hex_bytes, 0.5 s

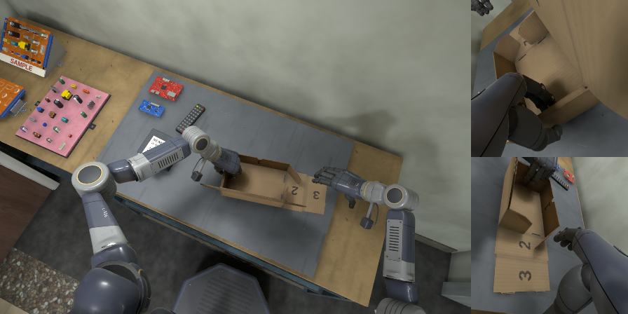R 325 967 268, -7 100 5, -78 -9 61, 96, tips 15 -25 116, 22 118 117, 4 119 117, -12 120 114, -28 115 94. L -31 1033 359, -10 99 3, -97 -10 21, 20, tips 15 -28 124, 24 -63 125, 6 -64 125, -10 -40 63, -22 -39 59. Base. Camera 1949, 0 93 38, 100 0 0

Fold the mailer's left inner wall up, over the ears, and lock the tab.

800800800800800800000800800800800800800800800800800800800800800800800800800800800800F4A8037B680080185C802800861801800800800800800800800800800
